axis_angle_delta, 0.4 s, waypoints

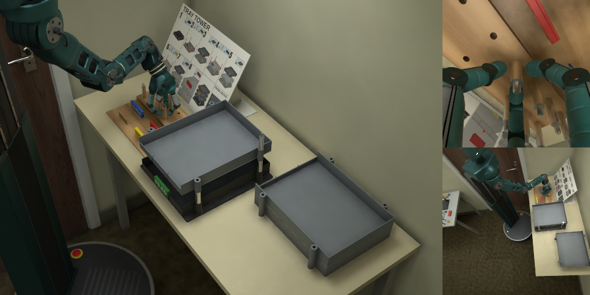R 278 407 64, 0 0 -100, -89 45 0, 28, tips 0 -22 152, 19 11 152, -19 11 153. Base. Camera 634 -1141 1363, -7 73 -68, 99 10 0

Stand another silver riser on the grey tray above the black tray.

position: 0.0 0.0 0.0; rotation: -0.41 0.27 0.87 0.5; gripper: 1.6; thumb: 0.0 0.6 0.1; index: -0.5 -0.3 0.1; middle: 0.7 -0.4 0.0
base: 0.0 0.0 0.0
